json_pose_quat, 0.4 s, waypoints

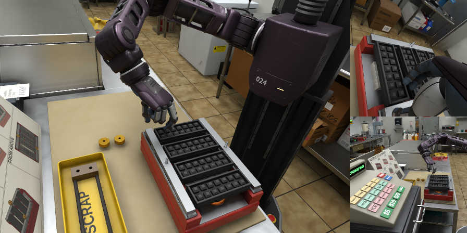R 479 -109 130, 0 2 -100, -39 92 2, 38, tips 12 14 104, 20 64 105, 5 65 106, -8 34 55, -18 33 50. Base. Camera 797 207 484, -62 -51 -60, -70 71 11
{"arm": {"position": [0.479, -0.109, 0.130], "rotation": [0.001, -0.201, 0.979, 0.008], "gripper": 0.038, "thumb": [0.012, 0.014, 0.104], "index": [0.020, 0.064, 0.105], "middle": [0.005, 0.065, 0.106], "ring": [-0.008, 0.034, 0.055], "little": [-0.018, 0.033, 0.050]}, "base": [0.000, 0.000, 0.000]}

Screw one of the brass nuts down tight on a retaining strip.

{"arm": {"position": [0.535, -0.191, 0.111], "rotation": [-0.001, 0.035, 0.999, 0.002], "thumb": [0.013, 0.014, 0.104], "ring": [-0.008, 0.034, 0.056], "little": [-0.018, 0.033, 0.049]}}
